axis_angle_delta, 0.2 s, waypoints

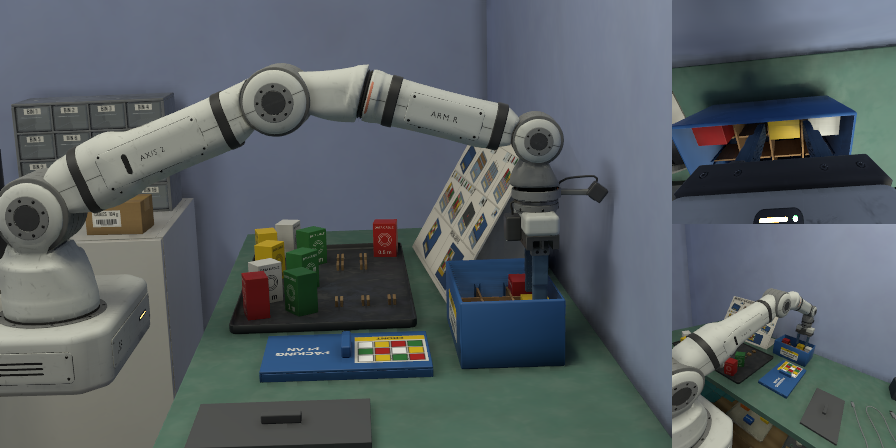R 795 -44 88, 0 0 -100, 2 -100 0, 52. Base. Camera 572 -1500 520, -4 98 -22, 100 4 -4

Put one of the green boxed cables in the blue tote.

position: -0.3 0.2 1.8; rotation: 0.00 0.04 -1.00 0.5; gripper: 6.0
base: 0.0 0.0 0.0
